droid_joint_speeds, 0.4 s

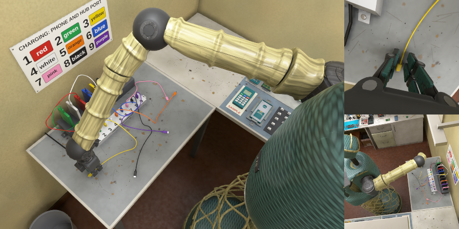R joints 98 1 36 81 -67 -44 -6, 751 52 29, -2 -6 -100, -95 32 0, 23. Torso joints 808. Camera 382 350 1117, 11 -52 -84, -94 -32 7

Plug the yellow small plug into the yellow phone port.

[-0.03, -0.01, -0.02, -0.03, 0.00, 0.02, 0.01, 0.80, -0.003]
